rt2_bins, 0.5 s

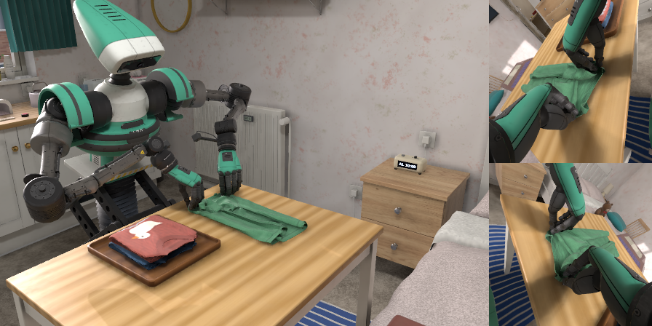R 377 11 18, 1 0 -100, 78 62 1, 0, tips 16 38 125, 22 52 126, 8 52 126, -13 47 121, -28 49 109. L 396 142 18, 0 -1 -100, -71 70 0, 0, tips 13 -44 123, 22 -49 125, 3 -52 126, -13 -47 122, -28 -49 109. Base. Camera 1339 -851 604, -61 71 -33, 76 65 -2

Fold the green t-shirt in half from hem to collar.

0 131 128 145 128 128 128 255 128 128 128 128 128 128 128 128 128 128 128 128 128 128 128 131 128 145 128 128 128 255 128 128 128 128 128 128 128 128 128 128 128 128 128 128 128 128 128 128
